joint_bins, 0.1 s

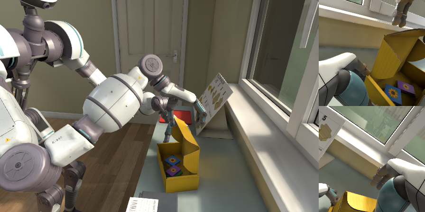R joints 78 25 -46 108 28 -91 43, 784 -25 1006, 11 2 -99, 98 14 11, 75, tips 22 10 153, 30 106 154, 6 106 154. L joints 48 29 -28 105 46 -53 49, 744 40 836, 1 -71 -70, -100 -2 0, 72, tips 21 -12 156, 29 -106 158, 6 -103 154. Torso joints 450. Base. Camera 858 -682 1346, -24 89 -39, 96 27 1

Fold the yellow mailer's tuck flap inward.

128 127 127 124 130 127 126 158 128 129 128 128 126 128 128 126 128 128 128 128 128 128 128 128 119 128 127 128 128 129 128 128 128 128 128 128 128 128
